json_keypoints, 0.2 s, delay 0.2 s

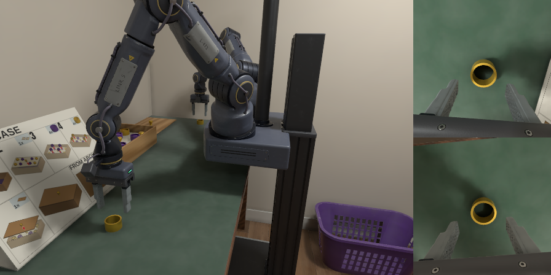R 384 -577 68, 0 0 -100, -100 -2 0, 67. L 315 483 64, 0 -1 -100, 100 2 0, 67. Base. Camera -73 1022 464, 23 -92 -32, -97 -25 2
{"right": {"points": [383.6, -577.9, 188.1, 427.0, -576.5, 68.1, 340.1, -578.2, 68.1]}, "left": {"points": [315.7, 484.2, 183.9, 358.8, 484.5, 63.8, 271.8, 482.5, 64.0]}, "base": [0.0, 0.0, 0.000]}

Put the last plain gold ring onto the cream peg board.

{"right": {"points": [380.6, -582.3, 177.1, 424.0, -581.4, 57.1, 337.1, -583.1, 57.1]}, "left": {"points": [314.4, 489.1, 173.6, 357.7, 489.8, 53.5, 270.7, 487.8, 53.7]}, "base": [0.2, 0.0, 0.000]}
